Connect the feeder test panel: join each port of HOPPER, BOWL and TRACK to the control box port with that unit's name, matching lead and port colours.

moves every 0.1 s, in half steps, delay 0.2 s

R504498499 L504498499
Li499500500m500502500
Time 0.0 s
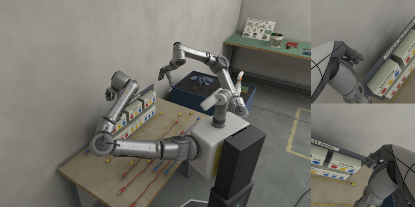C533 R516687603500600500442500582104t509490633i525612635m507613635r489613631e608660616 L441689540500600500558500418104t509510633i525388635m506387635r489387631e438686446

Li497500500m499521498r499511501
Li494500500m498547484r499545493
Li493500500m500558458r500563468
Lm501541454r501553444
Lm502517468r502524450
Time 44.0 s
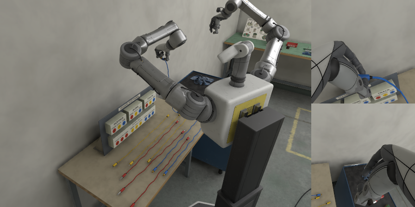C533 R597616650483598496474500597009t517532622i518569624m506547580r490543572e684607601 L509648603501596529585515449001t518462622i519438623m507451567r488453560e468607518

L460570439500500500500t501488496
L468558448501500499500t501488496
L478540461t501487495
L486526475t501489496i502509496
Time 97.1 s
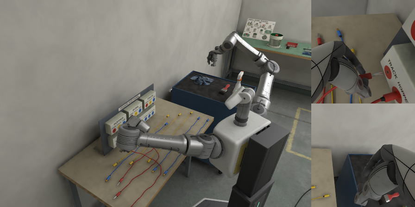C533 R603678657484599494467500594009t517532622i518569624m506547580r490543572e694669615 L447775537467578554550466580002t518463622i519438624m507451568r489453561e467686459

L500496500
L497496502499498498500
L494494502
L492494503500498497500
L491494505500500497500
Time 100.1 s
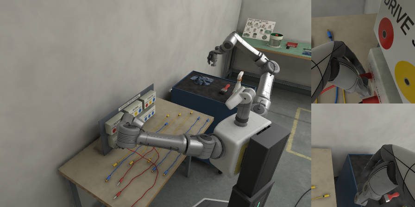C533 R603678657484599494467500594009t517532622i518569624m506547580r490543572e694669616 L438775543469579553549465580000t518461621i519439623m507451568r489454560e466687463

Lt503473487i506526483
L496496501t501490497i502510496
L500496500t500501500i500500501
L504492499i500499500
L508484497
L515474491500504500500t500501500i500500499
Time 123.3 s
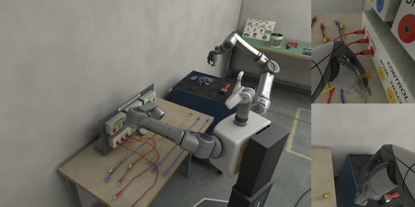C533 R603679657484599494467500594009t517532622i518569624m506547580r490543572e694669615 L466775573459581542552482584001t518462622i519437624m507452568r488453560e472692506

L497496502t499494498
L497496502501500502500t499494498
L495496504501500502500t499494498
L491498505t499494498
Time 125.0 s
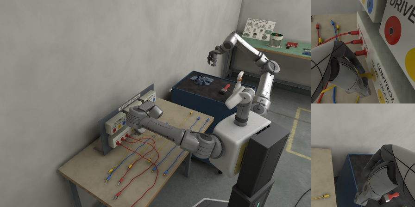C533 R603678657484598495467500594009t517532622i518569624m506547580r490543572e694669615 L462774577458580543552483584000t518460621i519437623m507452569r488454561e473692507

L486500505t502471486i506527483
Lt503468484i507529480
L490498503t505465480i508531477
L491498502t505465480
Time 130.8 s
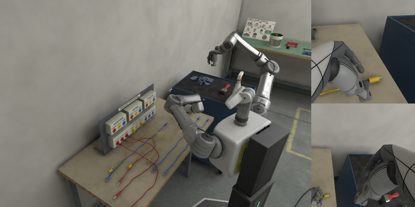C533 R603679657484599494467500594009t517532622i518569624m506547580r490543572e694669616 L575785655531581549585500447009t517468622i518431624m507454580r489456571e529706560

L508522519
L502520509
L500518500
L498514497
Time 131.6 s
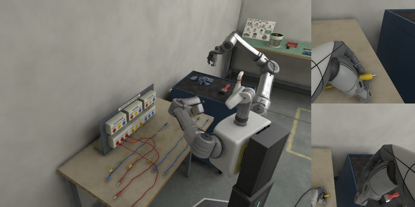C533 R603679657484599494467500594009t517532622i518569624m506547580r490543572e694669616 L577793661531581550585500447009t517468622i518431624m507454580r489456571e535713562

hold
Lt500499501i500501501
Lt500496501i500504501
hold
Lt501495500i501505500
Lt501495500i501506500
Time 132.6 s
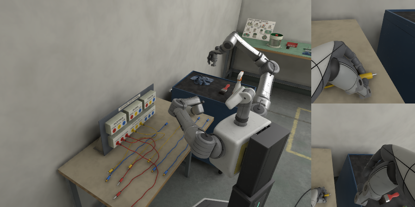C533 R603679657484598494467500594009t517532622i518569624m506547580r490543572e694669616 L576793661531581550585500447002t517462623i519436625m507453580r489456571e535713562

Lt501488496i502512494
L500500497t501488496m500500496r500500497
Lt501488496m500500497r500500497
Lt501488496m500500497r500500497
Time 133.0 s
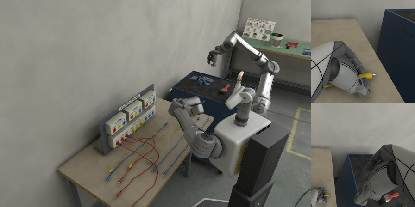C533 R603679657484598494467500594009t517532622i518569624m506547580r490543572e694669616 L577793661532581550585500447000t518462622i520437623m507453576r489456568e535714562

L500496497t501488496m500500497r500500497
L500488497t501488496m500500497r500499497
L498472494t501490497i501509496m500500497r500499497
L493458488501496502500t500494498i500506498m500500497r500499497
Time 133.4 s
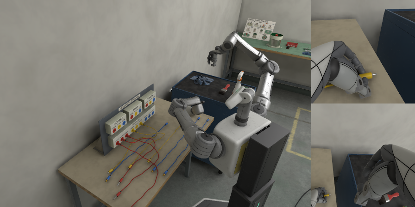C533 R603679657484598494467500594009t517532622i518569624m506547580r490543572e694669616 L577793661531581550585500447000t518461622i519437623m507453572r489456564e535713562

L478452474501488502500t500496499i500504499m500499498r500499498
L461452457500480500500i501505498m500499498
L445454442499470498500t500494498i501506497m500498499r500499499
L436460431499464498500t500492497i501508496
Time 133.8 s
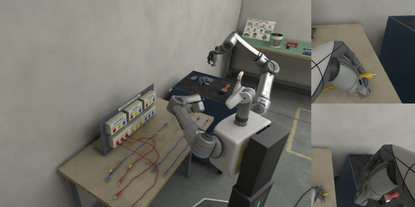C533 R603679657484598494467500594009t517532622i518569624m506547580r490543572e694669616 L574785658528581552588501452001t518462622i519437624m507453569r489455561e532707561

L431460427499460498500t501491497i502509496
L429462426499460498500t501490496i502510495
L431460427499460498500t501489496i502511495
L431462427497460500500t501488495i502511494
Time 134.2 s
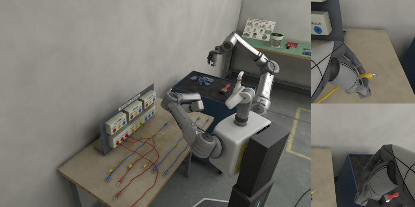C533 R603679657484598494467500594009t517532622i518569624m506547580r490543572e694669616 L559776644515580558597499476001t518462622i519437623m507451568r489454560e523698557

L429466426497460500500t501488496i502512495
L428470424499460498500t501488496
L425480424499460498500t501488496
L424492422499460498500t501488495i502512494
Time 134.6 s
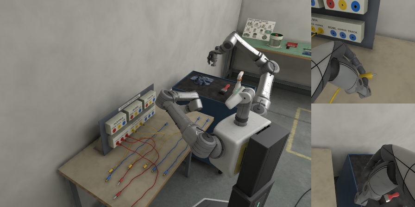C533 R603679657484598494467500594009t517532622i518569624m506547580r490543572e694669616 L544769629499581559600498504001t518461622i519437623m507451568r489454560e514691552

L423500421500460500500t501488496
L421504422500460500500t500488496
L421504422499460498500t500488496
L422504419499458498500t500488495
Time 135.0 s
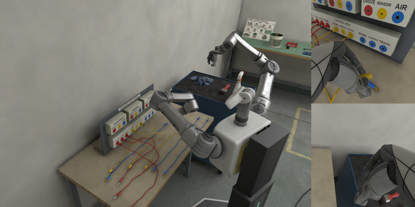C533 R603679657484598494467500594009t517532622i518569624m506547580r490543572e694669616 L525768611482580557593497535001t518461622i519438624m507451568r489454560e502688544

L422504419499458498500t500488495e467490467
L420506420499460498500t500488495e471480467
L421504422500460500500t500488496e469484463
L421504422500460500500t500488496e471482462
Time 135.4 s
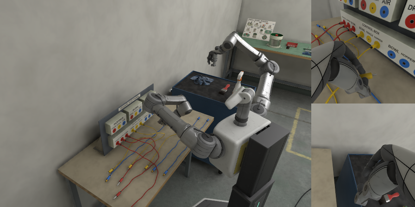C533 R603679657484598494467500594009t517532622i518569624m506547580r490543572e694669615 L510769596469581550581495558001t518461622i519438624m507451568r489454560e495688537

L421504427499462498500t500488496e469486461
L425504437499464498500t500488496e466498460
L431508457499472498500t500488496
L441510483499482498500t500492497i502508496r500499500
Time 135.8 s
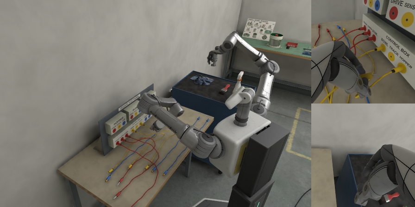C533 R603678657484598494467500594009t517532622i518569624m506547580r490543572e694669615 L493770580457581540562494578001t518461622i519438624m507451568r489454560e488683529

L449510507t500495498i501505497m500500499
L453510521t500495498
L457510526t500494498i501506497
L462510522501500502500t500493498i501507497
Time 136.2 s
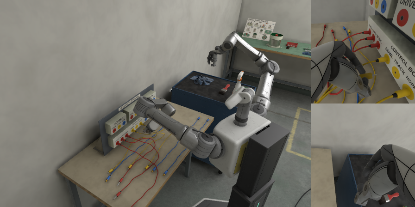C533 R603679657484598494467500594009t517532622i518569624m506547580r490543572e694669615 L479772579453582534553495585002t518462622i519437624m507451567r489453560e483686523

L469508516t500491497i502509496m500500501
L480504510t500493498i501507497
L491500505t500494498i501506498
Lt500495498i501505498
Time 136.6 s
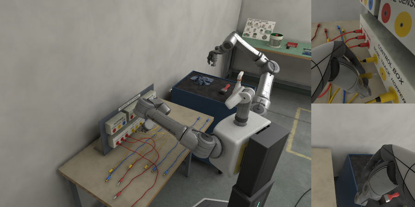C533 R603679657484598494467500594009t517532622i518569624m506547580r490543572e694669615 L473774583453581534553495585001t518461622i519437624m507451568r489453560e483688524

Lt500495498
Lt500495498
Lt499495498
Lt499495498
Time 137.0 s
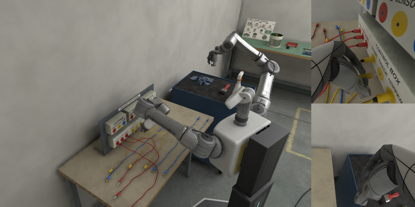C533 R603679657484598494467500594009t517532622i518569624m506547580r490543572e694669615 L473774584453581535553495585002t518462622i519437624m507451568r489453560e483688524

Lt499495498
Lt499495498
L499498498500498500500t499495498
L497498502t499495498
L495500504500498500500t499495499
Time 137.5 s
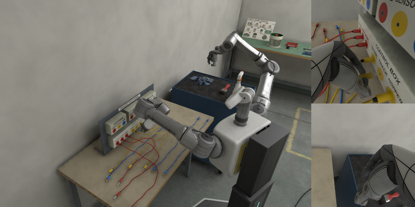C533 R603679657484598494467500594009t517532622i518569624m506547580r490543572e694669615 L473774584453581535553495585002t518462622i519437624m507451568r489453560e483688524

L492500503t499495499
L491498502t499495498
L493498501t499494498
Lt499494498
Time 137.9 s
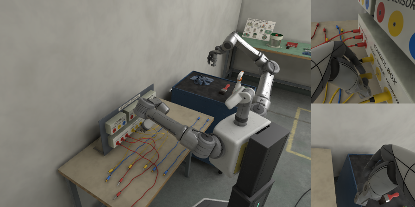C533 R603679657484598494467500594009t517532622i518569624m506547580r490543572e694669615 L471774585452581534552495585002t518462622i519437624m507451568r489453560e484689524

L499498498t499495498
Lt499495498
Lt499495498
Lt499495499
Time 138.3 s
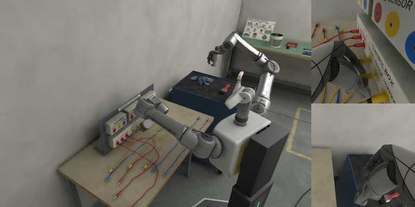C533 R603679657484598494467500594009t517532622i518569624m506547580r490543572e694669615 L471774585452581534552495585002t518462622i519437624m507451568r489453560e483689524

L497500500t500490497i501510495m500501501r500501501
L493500501t501485495i503515492
L486500505t501483493i503517491
L482500509t501482493i502518490m500500499
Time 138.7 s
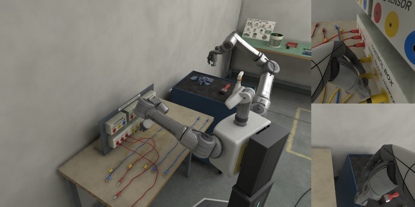C533 R603679657484598494467500594009t517532622i518569624m506547580r490543572e694669615 L470774585452581534552495585001t518462622i519437624m507451568r489453560e484689525

L480502510t502479490i500521487r500500499
L480502510t503476488i500524485m500499499
L483504511t503472485i502526482
L486502505t504468483i506529480
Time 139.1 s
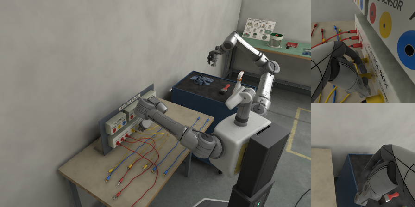C533 R603678657484598495467500594009t517532622i518569624m506547580r490543572e694669615 L468774587452581534552495586000t518460622i522438623m507452568r489454561e484689525

L491502502t504466481i507531477
L494500499t504466480
L496500498t504466480
Lt504466480
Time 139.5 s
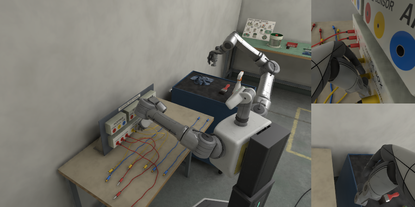C533 R603679657484598494467500594009t517532622i518569624m506547580r490543572e694669616 L467774588452581534552495585000t518460622i519438623m507451568r489454560e484690525

Lt504466480r500499500
Lt504466480
Lt504466480
L497500500t502481492i504518490
L499498498t500500499i500501500r500501500
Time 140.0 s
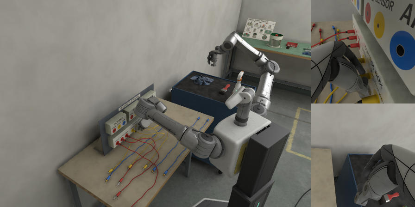C533 R603679657484598494467500594009t517532622i518569624m506547580r490543572e694669616 L467774588452581534552495585000t518460622i519438623m507451568r489453560e484690525

L503494498500500500500t500501500i500499500
L505490496
L509484493500504500500t500501500i500499500
L515474486500508500500i500499500
L519470482500514500500t499505500i499495500m500500501r500500501
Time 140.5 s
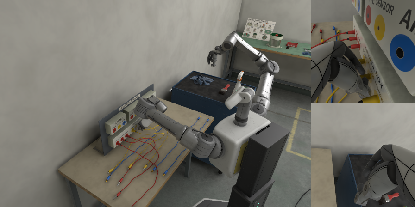C533 R603679657484599494467500594009t517532622i518569624m506547580r490543572e694669615 L468773588452581534552495585002t518462622i519437623m507451568r489454560e484689525

L518470481500524500500t499505500m500501506r500502505
L520478487498532501500m500502508r500501506
L525484496498536501500m500502508r500501506
L533492507500538500500t500501500i500499500m500500506r500501506
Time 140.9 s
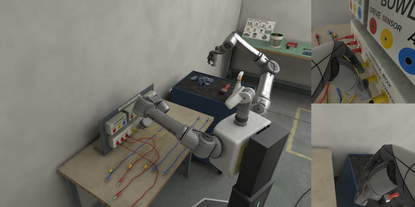C533 R603679657484598494467500594009t517532622i518569624m506547580r490543572e694669615 L472767585457581540564495577008t517466622i518432623m507452571r489455563e482683520

L541498516500538500500m500500502r500501505
L545504526500538500500m499500502
L548508529498538501500m499500502
L549508530501540502500e511496514
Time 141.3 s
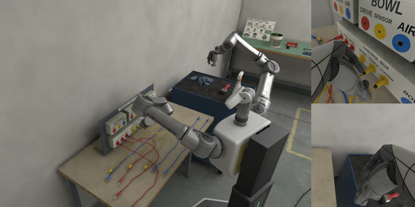C533 R603679657484598494467500594009t517532622i518569624m506547580r490543572e694669615 L480766588470581550583496556009t517467622i518431623m507453578r489456570e482679517

L549506530501540502500
L546504530500538500500
L546506530500538500500
L547508532500540500500
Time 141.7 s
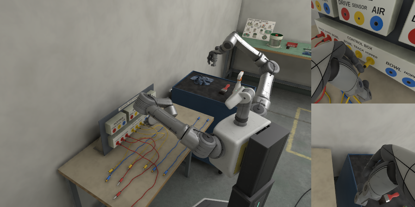C533 R603679657484598494467500594009t517532622i518569624m506547580r490543572e694669615 L491768596484581557595498530010t517467622i518430623m506453580r489456571e484677520

L547506532500540500500
L546506530501538502500
L546508530501538502500
L542512528500540500500e503506508
